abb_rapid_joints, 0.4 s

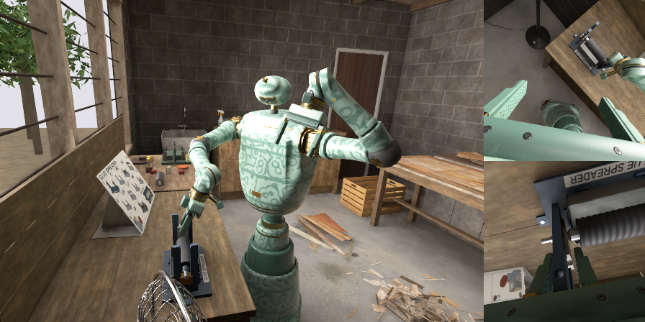R joints 86 -8 -94 55 91 -103 130, 582 31 117, 37 -22 -90, 51 86 0, 30. L joints 103 71 -47 119 -133 144 0, 378 329 442, 40 -13 -91, 5 -99 16, 110. Torso joints 367. Base. Camera 1065 778 616, -69 -67 -27, -70 71 4
T_ROB_R: MoveAbsJ [86.5,-8.4,-94.4,55.2,91.0,-103.1,130.1], vmax, fine, tool0;
T_ROB_R: g_MoveTo 29.9;
T_ROB_L: MoveAbsJ [102.9,70.7,-46.6,119.4,-132.6,144.2,0.0], vmax, fine, tool0;
T_ROB_L: g_MoveTo 110.0;
Set_torso [366.7];
Set_base [0.0,0.0,0.0];

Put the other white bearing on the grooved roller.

T_ROB_R: MoveAbsJ [87.6,-8.0,-93.7,56.4,92.4,-104.9,131.0], vmax, fine, tool0;
Set_base [0.0,-0.1,0.0];
